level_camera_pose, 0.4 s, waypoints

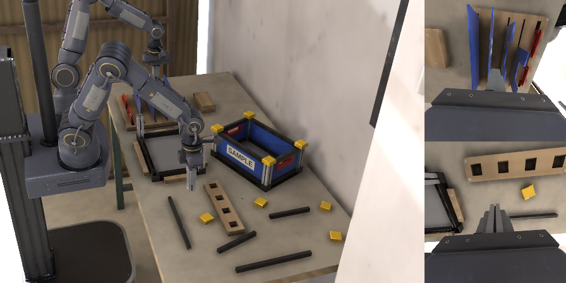R -27 1002 1315, 0 100 0, 32 0 -95, 24. L -207 940 1952, 0 100 0, -95 0 -32, 0. Base. Camera 1086, 2 54 84, 100 -4 0
R493751579500600500532500405024 L448735738500600500405500468000 B500500500

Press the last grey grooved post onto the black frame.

R464751605500600500532500405000
